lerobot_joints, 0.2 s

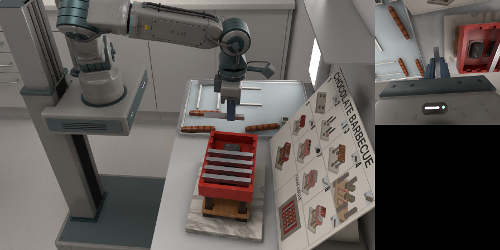R joints -105 -48 -106 93 -47 77 10, 517 -259 1038, 0 1 -100, -6 -100 -1, 11. Torso joints 523. Base. Camera 521 -1031 1637, -12 76 -63, 99 12 -5
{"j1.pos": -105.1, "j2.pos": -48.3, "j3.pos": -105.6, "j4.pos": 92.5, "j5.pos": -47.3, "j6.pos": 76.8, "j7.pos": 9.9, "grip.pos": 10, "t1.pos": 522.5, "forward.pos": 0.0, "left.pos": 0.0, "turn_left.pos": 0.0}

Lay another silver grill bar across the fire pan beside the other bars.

{"j1.pos": -106.4, "j2.pos": -51.0, "j3.pos": -107.7, "j4.pos": 82.3, "j5.pos": -48.6, "j6.pos": 81.7, "j7.pos": 3.7, "grip.pos": 0, "t1.pos": 522.5, "forward.pos": 0.0, "left.pos": -0.1, "turn_left.pos": 0.0}
